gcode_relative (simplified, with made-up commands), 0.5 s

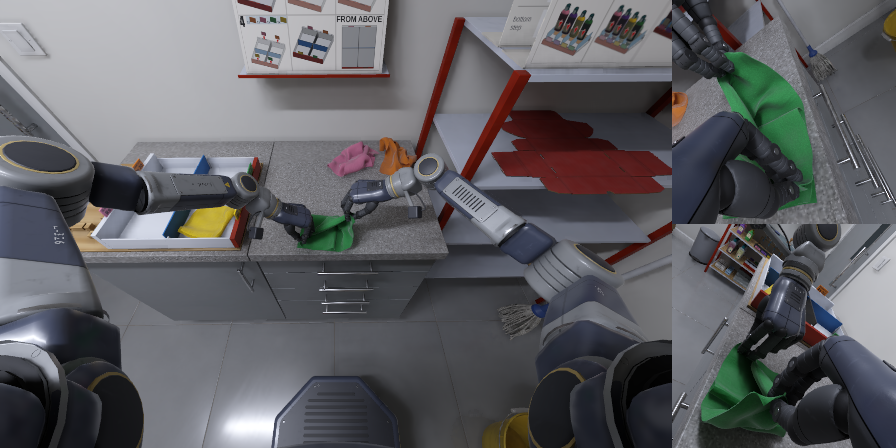R 549 -46 103, 4 30 -95, 12 95 30, 0, tips 17 46 122, 24 55 125, 6 53 124, -10 43 56, -22 42 51. L 525 99 30, 1 -4 -100, -17 98 -4, 0, tips 14 -40 125, 23 -49 125, 6 -51 126, -10 -43 56, -22 -42 51. Base. Head 0 52. Camera 110 0 634, 61 0 -79, 0 -100 0

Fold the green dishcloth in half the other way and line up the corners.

T1 G91 G1 X3.0 Y15.5 Z3.4 A0.0 B0.0 C0.0 S0.6
T2 G91 G1 X1.1 Y3.7 Z-2.9
